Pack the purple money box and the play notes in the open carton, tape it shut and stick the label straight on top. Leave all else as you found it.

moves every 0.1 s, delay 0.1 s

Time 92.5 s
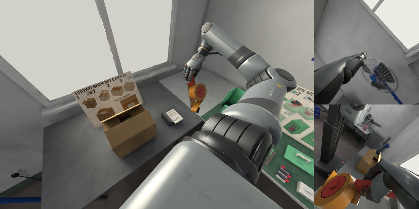C548 R557590387500600500418500443015t516530623i525563624m506562624r487556619e596551320 L369588196448577537562564455028t558397574i533357596m506347601r478356597e487586136 E455548

B456499546
B469499533
R497502505 L496501507 B485500516
R498500503 L496501505
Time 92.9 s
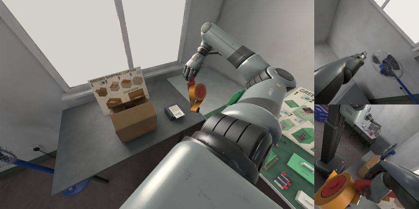C548 R557590387500600500418500443015t516530623i525563624m506562624r487556619e594551320 L369587196447576538562565456028t558397574i533357596m506347601r478356597e486587136 E455548

hold
hold
R501498498
hold
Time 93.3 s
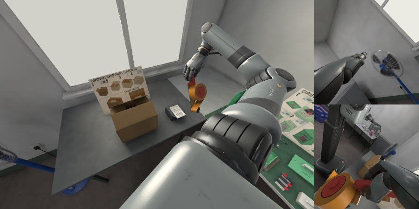C548 R558590387500600500418500443015t516530623i525563624m506562624r487556619e596551319 L369587197448577537562564455028t558397574i533357596m506347601r478356597e487586135 E455548

hold
hold
hold
hold
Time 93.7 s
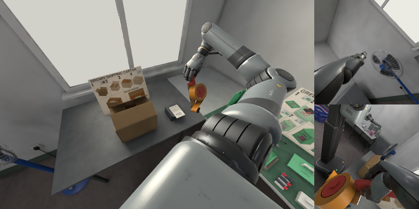C548 R558590387500600500418500443015t516530623i525563624m506562624r487556619e596551319 L369587197448577537562564455028t558397574i533357596m506347601r478356597e487586135 E455548

R498488501501502504500 L501498515499508500500e486511502
R496478503502504509500t507536483m500489497r500498499 L503496532497515499500e472515500
R495477504502504510500 L503497540497518499500e466508495
R494480504502504510500 L505499543497518499500e465502493
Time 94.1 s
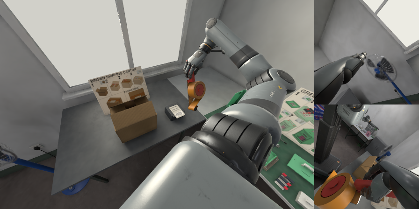C548 R556584388490599503416493447015t517530623i525563624m506562625r487555619e596553319 L370586208456578544553562443028t558397574i533357596m506347601r478356597e477590135 E455548

R495484503502504510500 L508500545497518499500
R496486502502504511500 L512501547497518499500
R496490502502504510500 L514504548497517500500
R496493503503504510500 L515506549498517500500
